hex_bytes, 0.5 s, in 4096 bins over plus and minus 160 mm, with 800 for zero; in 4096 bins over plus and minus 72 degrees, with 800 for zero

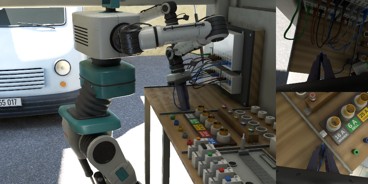R 213 524 1464, 21 96 -19, -65 -1 -76, 18. L 203 345 1710, 19 98 -10, 47 -18 -86, 10. Base. Camera 540, 0 29 96, 100 1 0

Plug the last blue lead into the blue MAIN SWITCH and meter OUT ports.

7FC801810800800800FFF800800800800800800FF3800800800
